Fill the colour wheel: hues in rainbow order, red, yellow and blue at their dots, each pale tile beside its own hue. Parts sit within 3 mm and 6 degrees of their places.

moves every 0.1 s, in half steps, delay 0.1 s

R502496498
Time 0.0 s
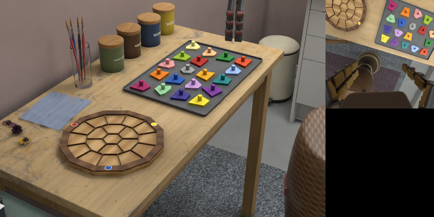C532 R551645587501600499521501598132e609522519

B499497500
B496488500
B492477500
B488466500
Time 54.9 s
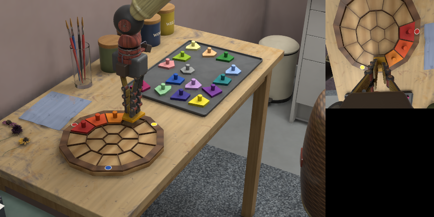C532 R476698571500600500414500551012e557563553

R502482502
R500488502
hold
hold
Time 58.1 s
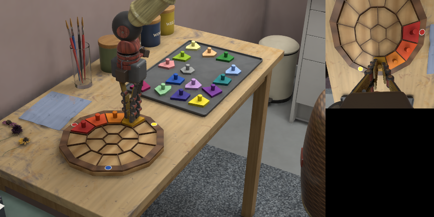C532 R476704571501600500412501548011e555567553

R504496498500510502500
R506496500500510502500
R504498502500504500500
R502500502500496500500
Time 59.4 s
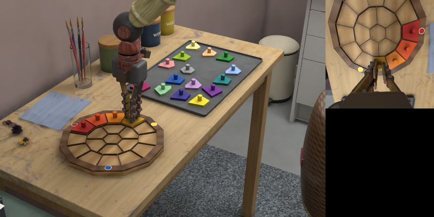C532 R476704571500600500413500550011e555567553

R502498500
hold
hold
hold
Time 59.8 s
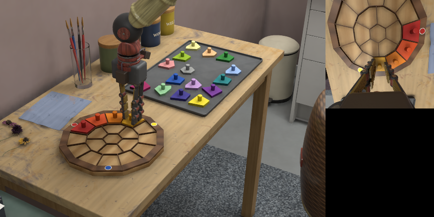C532 R476705571500600500413500550027e555567553

R502492502
R502484502
R506468502
R512454506
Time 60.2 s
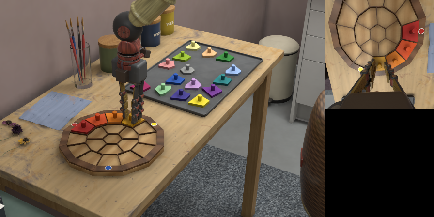C532 R476703571500600500413500550027e555566553

R524450513500504500500
R543456525500508500500
R563470538500512500500
R583482550500516500500
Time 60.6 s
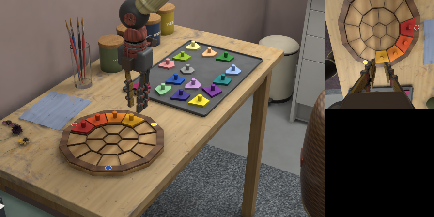C532 R482695574500600501415499553027e561560553

R604492561500520500500
R616494569500522500500
R624498574500522498500
R624498572500522498500
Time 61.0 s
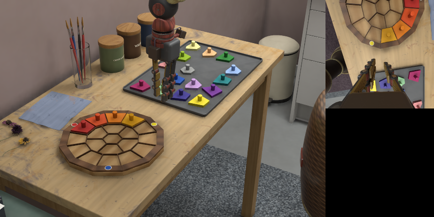C532 R502693586499600500423499564027e572551558

R612498565500520498500
R596498555500518498500
R571498544500514498500
R553498530502510498500
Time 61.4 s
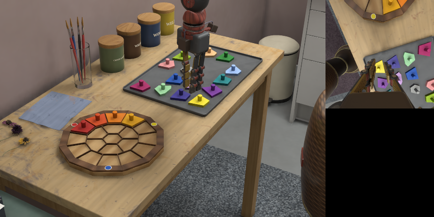C532 R523693599499600499433500574027e584546564

R533504517502506498500
R518508507
R508516502
R502520500
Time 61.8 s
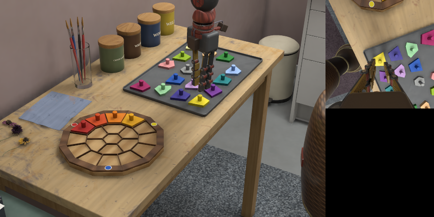C532 R529695602500600500436500576027e587545566

R500520500
R500516500
R502510498
hold
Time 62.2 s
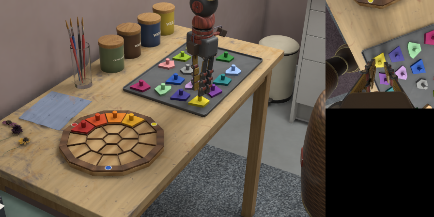C532 R529699602500600500436500576027e585547568

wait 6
R502496498
hold
hold
R502508500
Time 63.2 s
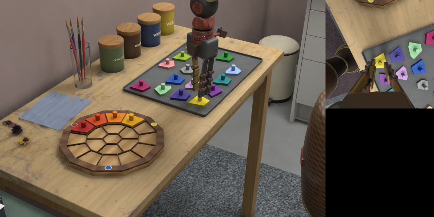C532 R529700602500600500435500576027e585547568

R502518500
R502526502
R500524502
R502520500
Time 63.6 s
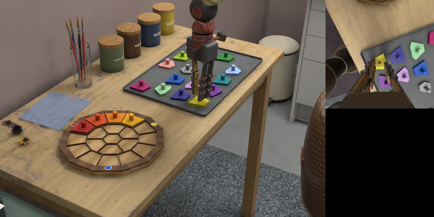C532 R529704602500600500435500576027e583549569

R502512498
hold
hold
R502496500500502500473
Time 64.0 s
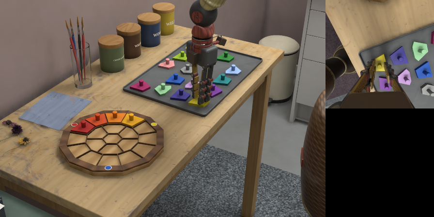C532 R529706602500600500435500576027e582551570

hold
R502498500500500500500
Re488496504
R502496498
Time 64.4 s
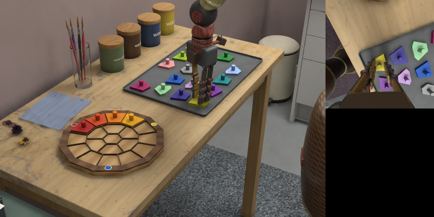C532 R529706603500600500436500577026e581552570

hold
hold
hold
hold
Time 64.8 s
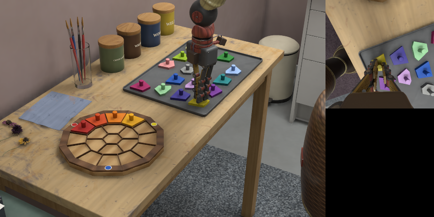C532 R529706603500600500436500577012e581551570

hold
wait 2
R502490498
R502480498
R500458496500502500500
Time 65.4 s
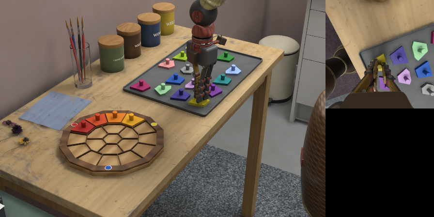C532 R529706603500600500436500577012e581551570

R498442494500506500500
R490430486500516500500
R481434479500528500500
R469448467500544500500
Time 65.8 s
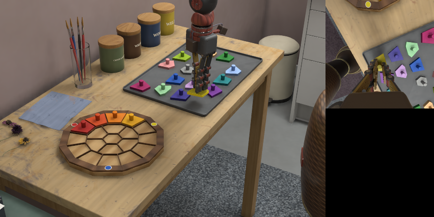C532 R528695601500600500442500581012e586545567

R457466457498558500500
R446482446498572500500
R438492438498584502500
R434496434498592502500
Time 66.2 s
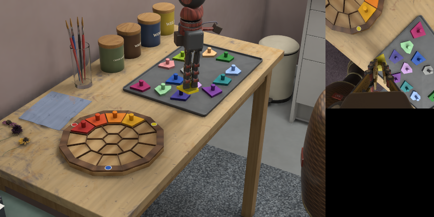C532 R518689592501600501480500598012e585543561

R434498432498594502500
R432496432498594502500
R432498432498594502500
R432496434498594502500
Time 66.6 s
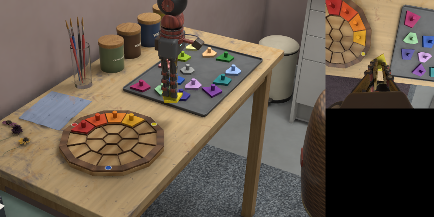C532 R504689579501600501544499590012e578546555

R436496436498590502500
R444496444498582502500
R453496451498570502500
R465496465498554502500
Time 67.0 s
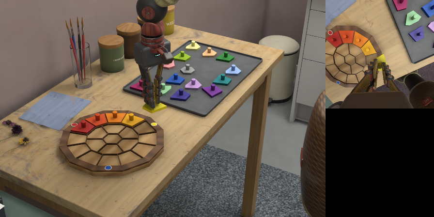C532 R492689566501600501587499550012e570550550

R473498475498538502500
R486502486498524502500
R494508492500512502500
R500516498500504500500
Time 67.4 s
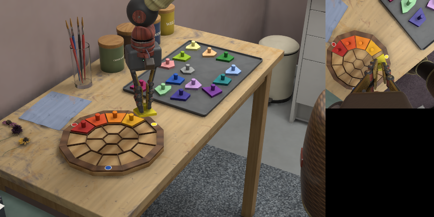C532 R486689561500600500596500527012e567552547

R502520500
R502520502
R502518502500500502500
hold
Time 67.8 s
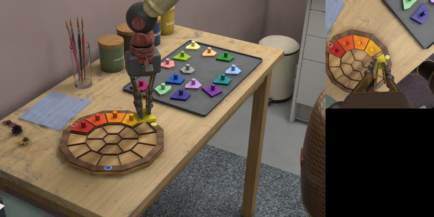C532 R486694561500600500596499526012e565555547

R504502502
hold
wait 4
R502496504
hold
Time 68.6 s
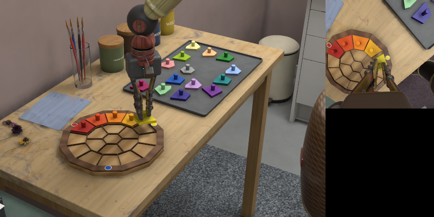C532 R486695561500600500596500526012e564555547

hold
hold
R502506502
R502518502
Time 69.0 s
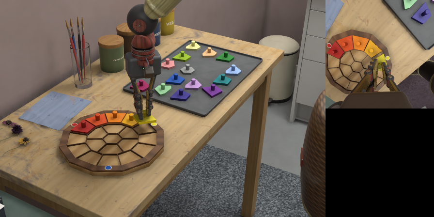C532 R486695562500600500596500526012e564555547

R502528504
R502530504
R502524502
R502518500
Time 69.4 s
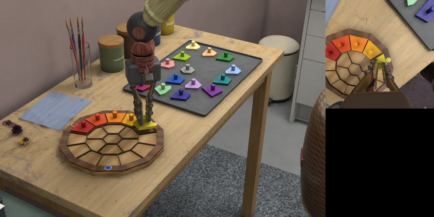C532 R486701562500600500596500526012e562558548

R502512500
R504508502
hold
hold
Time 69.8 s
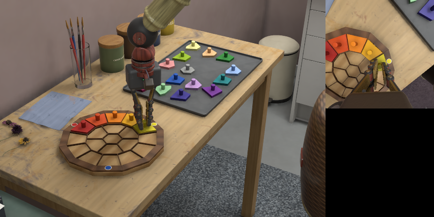C532 R486704562500600500596500526012e560560548

R502496502500500500515
hold
hold
hold
hold
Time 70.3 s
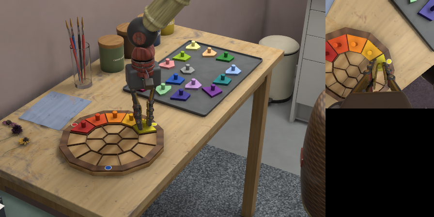C532 R486704562500600500596500526020e560560548

hold
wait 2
R502492500
R504486502
R504470504
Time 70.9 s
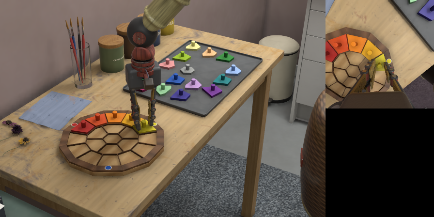C532 R486704562500600500596500526027e560560548

R506458510500496500500
R507452524500488500500
R513458542500480500500
R518470566500470500500
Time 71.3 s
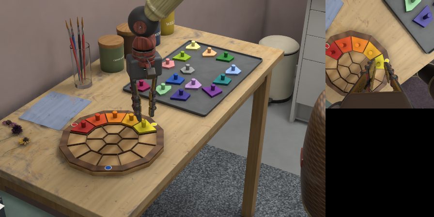C532 R487696565500600500595500531027e564556549

R524484585500460500500
R529492605500450500500
R533494619502442498500
R536496629502438498500
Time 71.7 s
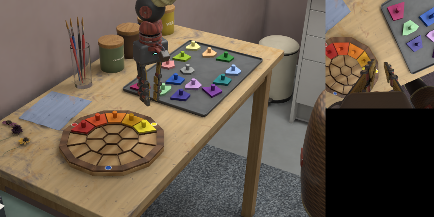C532 R491693582500600500582501558027e567554556

R538496633502434500500
R538498633502434500500
R538496633502434500500
R536496633502434500500
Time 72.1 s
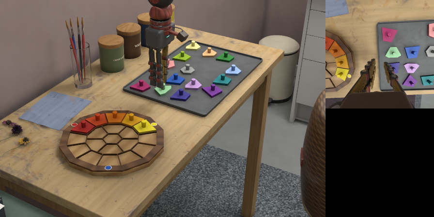C532 R498693609500600499549501587027e570556569

R538496633502434500500
R538498631504434500500
R536496631504434500500
R536496631504432500500
